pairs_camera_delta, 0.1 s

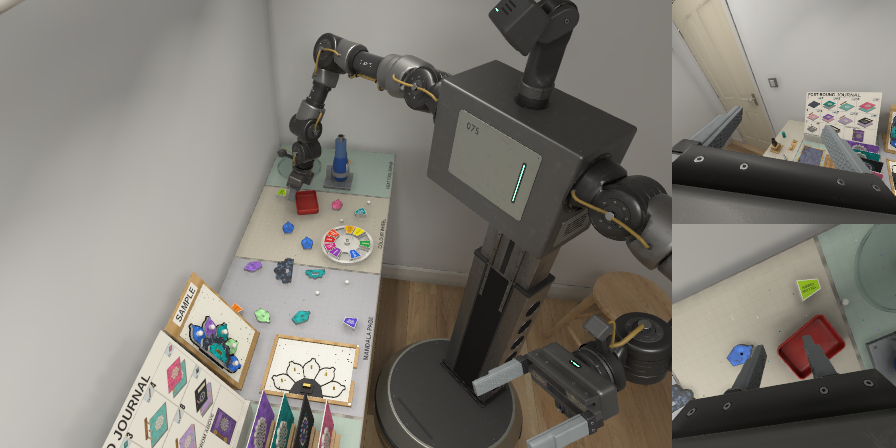R -144 -111 1730, -24 60 76, 34 -68 65, 52. L 220 242 631, -92 36 -16, -27 -27 92, 110. Base. Camera 1199, 0 -73 -69

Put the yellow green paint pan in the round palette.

R: position x=-36 y=-35 z=+44 rotation rx=-3.0 ry=-0.9 rz=-5.6 | L: position x=-1 y=+0 z=+0 | base forward=+0 left=+0 turn_left=+0.0
